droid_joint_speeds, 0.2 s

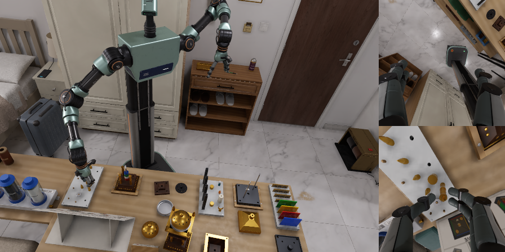R joints -18 51 76 56 -63 -33, 302 -572 102, 0 0 -100, 94 35 0, 24, tips 0 -21 145, 12 20 146, -12 20 147. L joints 14 125 137 -55 75 -52, 314 326 581, 0 0 -100, 0 -100 0, 126, tips 0 75 145, 12 -74 147, -12 -74 147. Torso joints 942. Base. Camera 1280 -697 1377, -56 49 -67, 59 80 9

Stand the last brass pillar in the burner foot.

[0.13, -0.16, -0.19, -0.12, 0.02, -0.13, 0.80, 0.000, 0.000, 0.000, 0.000, 0.000, 0.000, 0.000, 0.000, 0.000, 0.00, 0.00, 0.00, 0.00, 0.00, 0.00, 0.00, 0.000, 0.000, 0.000, 0.000, 0.000, 0.000, 0.000, 0.000, 0.000, 0.000, 0.000, 0.000, 0.00]
